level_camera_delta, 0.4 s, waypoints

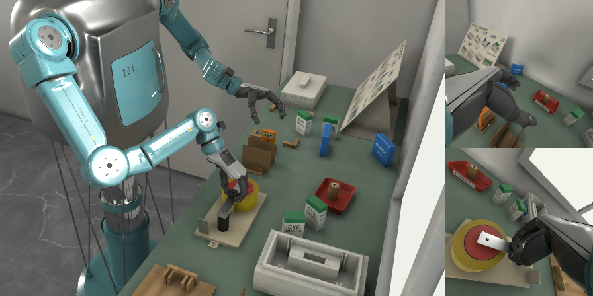R 43 757 908, 1 100 1, 75 0 -66, 22, tips 14 27 124, 24 64 125, 7 66 125. L 160 653 1157, 38 58 -72, -88 0 -47, 79, tips 15 0 125, 21 -94 126, 4 -94 126. Base. Camera 846, 1 56 83, 100 -2 0

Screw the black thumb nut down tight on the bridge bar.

R499499499499545501485t504520494i498488496m500490496 L500500500t500500500i500500500m500500500
